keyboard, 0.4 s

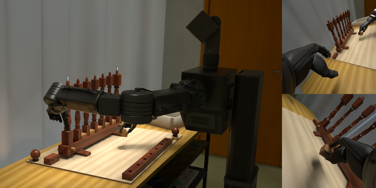R -46 563 1872, -30 95 -3, -94 -30 -18, 4, tips 14 39 102, 19 78 107, 5 34 54, -9 33 56, -18 33 50. L -266 382 1350, 17 92 35, 46 24 -85, 54, tips 13 -6 105, 20 -72 106, 5 -72 105, -8 -34 55, -18 -33 50. Base. Camera 658, 1 19 98, 100 -4 0

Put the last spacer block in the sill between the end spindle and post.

R> a66 r2 s63 k1 e17 j3 x4
